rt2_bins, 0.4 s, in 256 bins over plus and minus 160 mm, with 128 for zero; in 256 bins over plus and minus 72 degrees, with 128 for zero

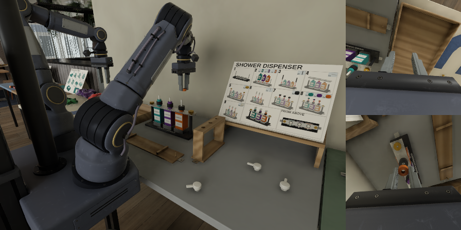R 569 -75 253, -1 0 -100, -97 26 0, 23. L 372 298 280, 0 0 -100, -19 98 0, 38. Base. Camera -163 -608 444, 72 60 -35, 63 -77 -2

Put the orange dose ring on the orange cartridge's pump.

0 132 142 119 128 128 128 227 128 128 128 128 128 128 167 128 128 128
